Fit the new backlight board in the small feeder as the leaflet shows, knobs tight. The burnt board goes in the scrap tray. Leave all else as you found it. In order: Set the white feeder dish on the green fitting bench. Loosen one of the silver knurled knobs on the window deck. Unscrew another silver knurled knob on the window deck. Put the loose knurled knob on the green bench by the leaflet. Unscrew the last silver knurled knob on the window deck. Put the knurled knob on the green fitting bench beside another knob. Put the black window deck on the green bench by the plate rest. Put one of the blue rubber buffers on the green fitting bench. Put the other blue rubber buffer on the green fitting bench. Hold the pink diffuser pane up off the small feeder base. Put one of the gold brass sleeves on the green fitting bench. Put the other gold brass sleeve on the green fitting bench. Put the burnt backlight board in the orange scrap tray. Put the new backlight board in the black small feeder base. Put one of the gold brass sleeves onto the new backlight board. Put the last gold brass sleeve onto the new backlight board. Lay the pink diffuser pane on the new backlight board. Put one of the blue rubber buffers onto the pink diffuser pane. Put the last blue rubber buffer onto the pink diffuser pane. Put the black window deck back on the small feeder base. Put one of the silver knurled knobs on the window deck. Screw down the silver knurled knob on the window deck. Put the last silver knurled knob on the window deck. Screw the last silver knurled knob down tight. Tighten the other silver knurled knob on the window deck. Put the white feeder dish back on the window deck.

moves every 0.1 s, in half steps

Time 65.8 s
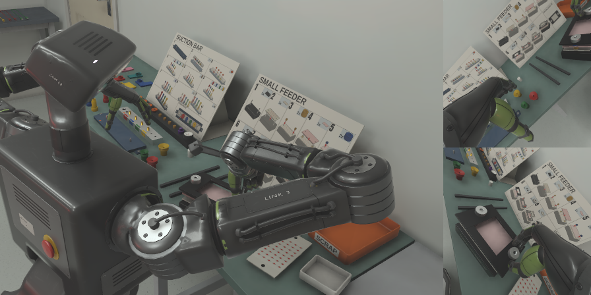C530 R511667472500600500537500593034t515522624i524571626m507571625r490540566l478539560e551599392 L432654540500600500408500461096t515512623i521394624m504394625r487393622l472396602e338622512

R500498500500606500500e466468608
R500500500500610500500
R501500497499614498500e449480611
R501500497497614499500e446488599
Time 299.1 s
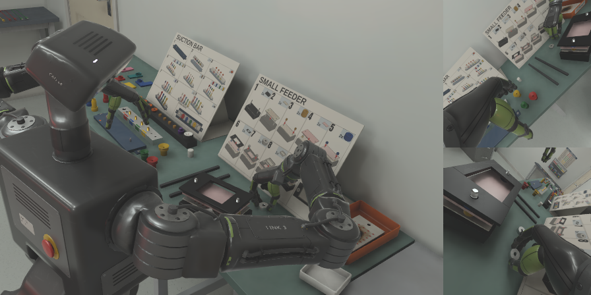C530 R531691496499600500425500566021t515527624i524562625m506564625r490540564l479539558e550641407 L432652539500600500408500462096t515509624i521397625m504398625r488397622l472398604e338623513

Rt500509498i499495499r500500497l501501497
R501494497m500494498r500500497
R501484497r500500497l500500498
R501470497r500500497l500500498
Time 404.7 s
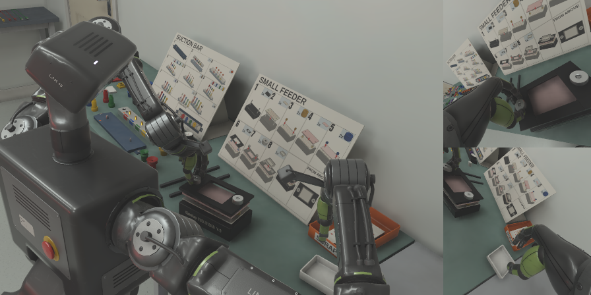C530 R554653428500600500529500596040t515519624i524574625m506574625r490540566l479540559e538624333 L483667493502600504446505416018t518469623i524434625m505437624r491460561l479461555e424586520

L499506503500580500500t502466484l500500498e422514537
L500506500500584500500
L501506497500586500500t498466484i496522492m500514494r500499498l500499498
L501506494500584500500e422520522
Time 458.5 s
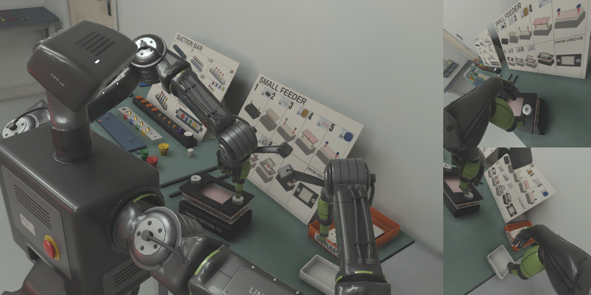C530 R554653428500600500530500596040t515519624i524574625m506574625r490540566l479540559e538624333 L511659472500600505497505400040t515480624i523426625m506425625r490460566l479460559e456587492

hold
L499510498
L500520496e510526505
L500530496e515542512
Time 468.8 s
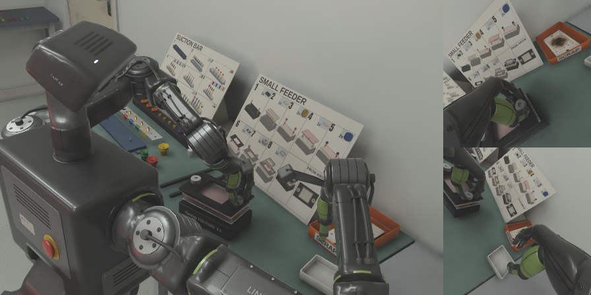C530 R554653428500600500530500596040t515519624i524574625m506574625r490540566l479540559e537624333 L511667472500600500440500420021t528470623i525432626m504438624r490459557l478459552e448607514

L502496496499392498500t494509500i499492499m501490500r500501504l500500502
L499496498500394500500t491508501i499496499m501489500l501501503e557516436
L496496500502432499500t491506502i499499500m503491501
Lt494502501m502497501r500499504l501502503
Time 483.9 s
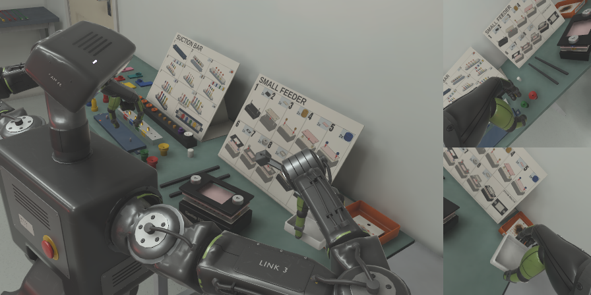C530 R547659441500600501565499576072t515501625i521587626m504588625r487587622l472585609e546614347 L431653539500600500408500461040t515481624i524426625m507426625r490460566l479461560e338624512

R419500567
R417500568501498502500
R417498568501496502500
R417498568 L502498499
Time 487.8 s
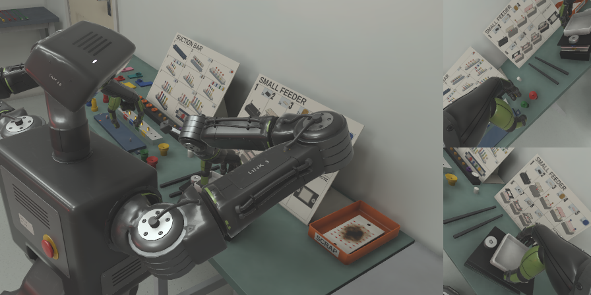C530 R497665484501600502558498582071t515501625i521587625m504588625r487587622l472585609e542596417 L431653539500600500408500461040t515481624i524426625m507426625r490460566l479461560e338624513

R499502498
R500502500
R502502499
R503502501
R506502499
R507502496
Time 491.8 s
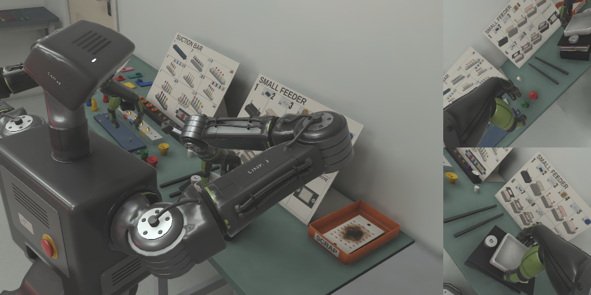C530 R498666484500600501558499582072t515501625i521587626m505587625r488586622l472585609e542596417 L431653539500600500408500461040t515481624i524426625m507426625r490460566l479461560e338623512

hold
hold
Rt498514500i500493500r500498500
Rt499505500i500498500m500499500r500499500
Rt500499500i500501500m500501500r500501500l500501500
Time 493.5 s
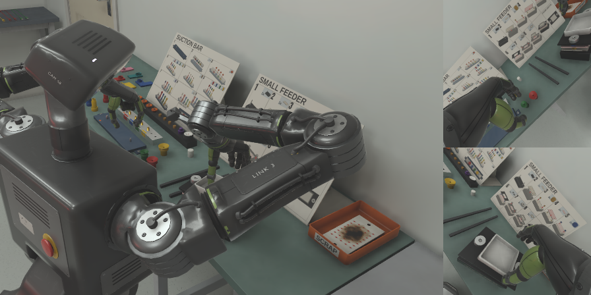C530 R503654478500600501555499584089t515495624i521599626m505599625r488600622l472599605e545592405 L431653539500600500408500461040t515481624i524426625m507426625r490460566l479461560e338623512

R580490420500488500500e536530365
R580496420500488500500e528542358
R580498420500486500500e512550356
R578500421498486501500e498556360
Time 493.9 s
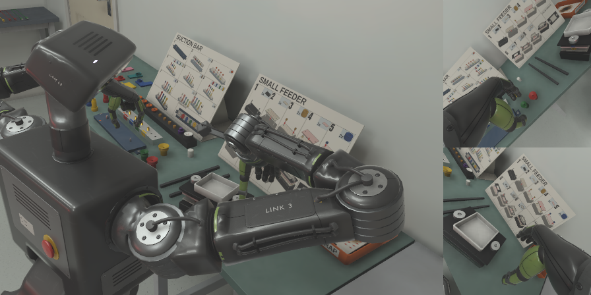C530 R518653463500600501548499588089t515495624i521599626m505599625r488600622l472599605e551600374 L431653539500600500408500462040t515481624i524426625m507426625r490460566l479461560e338624512

R580500420500488500500e484560367
R580500420499488498500
R580498420499488498500
R579498423498488501500
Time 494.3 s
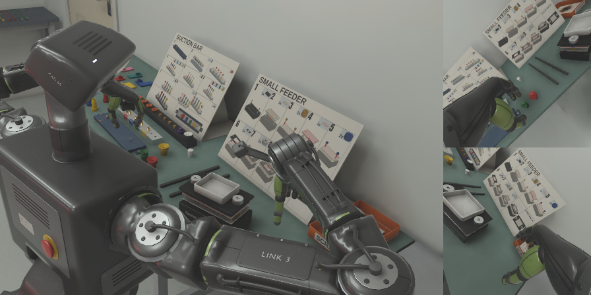C530 R537653444500600501538499592089t515495624i521599626m505599625r488600622l472599605e546614347 L431653539500600500408500461040t515481624i524426625m507426625r490460566l479461560e338623512

R575498428498488501500
R568498435499488498500
R551498450499490498500
R534500467499494498500
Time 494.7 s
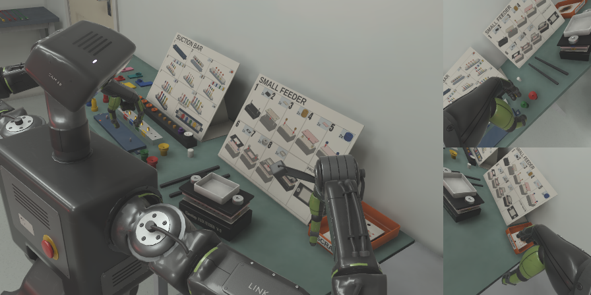C530 R552653430500600501531499595089t515495624i521599626m505599625r488600622l472599605e538623334 L431653539500600500408500461040t515481624i524426625m507426625r490460566l479461560e338623512

R517500485
hold
hold
hold
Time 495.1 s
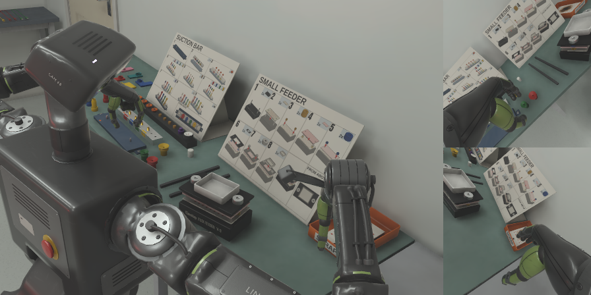C530 R554653428500600500530500595089t515495624i521599626m505599625r488600622l472599605e537624332 L431653539500600500408500461040t515481624i524426625m507426625r490460566l479461560e338623512

hold
hold
R499500503
hold
hold
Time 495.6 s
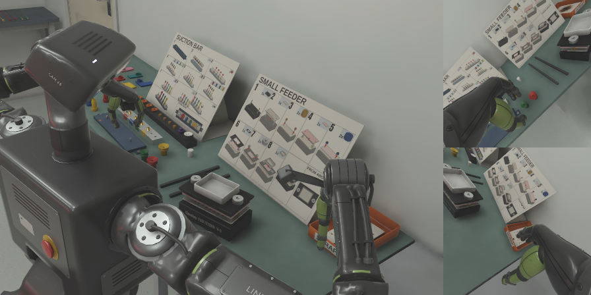C530 R554653429500600500530500595089t515495624i521599626m505599625r488600622l472599605e537624333 L431653539500600500408500461040t515481624i524426625m507426625r490460566l479461560e338623512

hold
hold
hold
hold
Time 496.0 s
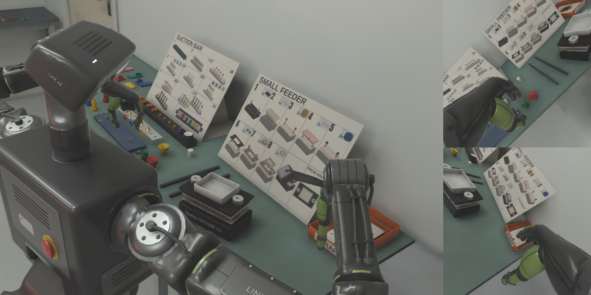C530 R554653429500600500530500595089t515495624i521599626m505599625r488600622l472599605e537624333 L431653539500600500408500461040t515481624i524426625m507426625r490460566l479461560e338623512

hold
hold
hold
hold
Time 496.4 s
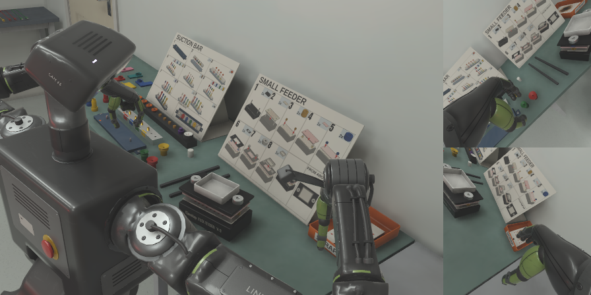C530 R554653429500600500530500595089t515495624i521599626m505599625r488600622l472599605e537624333 L431653539500600500408500461040t515481624i524426625m507426625r490460566l479461560e338623512

done
